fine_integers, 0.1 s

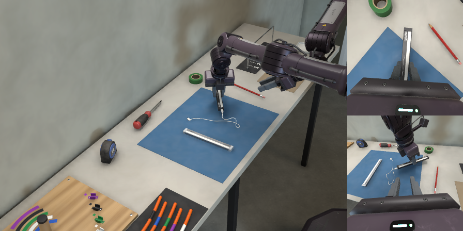R 499 6 140, 79 24 -56, 28 -96 0, 28. L 682 11 42, 16 -24 -96, -81 -59 1, 21. Camera -34 1266 1038, 48 -63 -61, -82 -58 -4
49920,630,14035,-26357,-3844,-13971,2795,68218,1062,4176,26453,-13495,3863,2096

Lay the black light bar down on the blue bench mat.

49907,671,14038,-26367,-3855,-13970,2795,68719,510,2454,25790,-14503,4109,24
